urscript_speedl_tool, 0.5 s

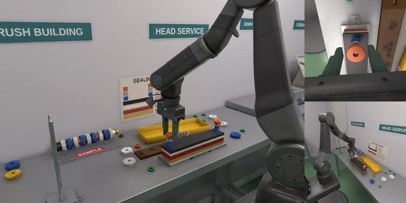R 68 384 792, 1 100 0, -58 1 82, 44. Base. Camera 1283, 0 30 95, 100 0 0

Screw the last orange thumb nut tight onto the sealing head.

speedl(in_tool([0.018, 0.016, -0.002, 0.00, 0.01, -0.40]), a=5)
rq_move(152)
set_base([0.000, 0.000, 0.000])
